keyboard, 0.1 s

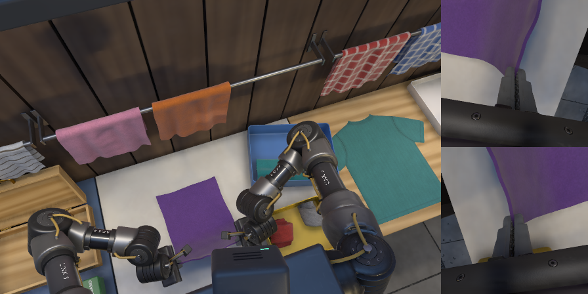R 70 1152 173, -24 97 -4, -35 -5 94, 3. L -135 1153 99, 21 97 13, 34 5 -94, 3. Camera 1284, 0 91 42, 100 0 0

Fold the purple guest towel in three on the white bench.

R> a1 f1 w4 x3 L> a1 f1 w4 x3
